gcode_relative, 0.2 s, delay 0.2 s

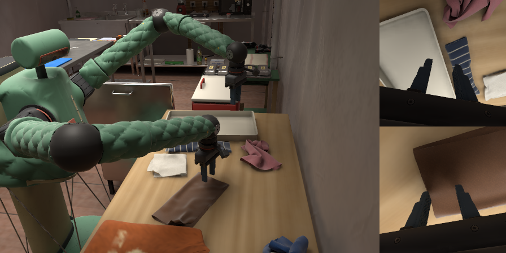R 750 -198 37, 0 -1 -100, -51 -86 1, 43. L 860 102 223, 0 0 -100, -50 -86 0, 36. Base. Camera 799 -1165 746, -10 88 -46, 99 9 -4

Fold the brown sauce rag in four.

T1 G91 G1 X-0.4 Y0.7 Z-5.0
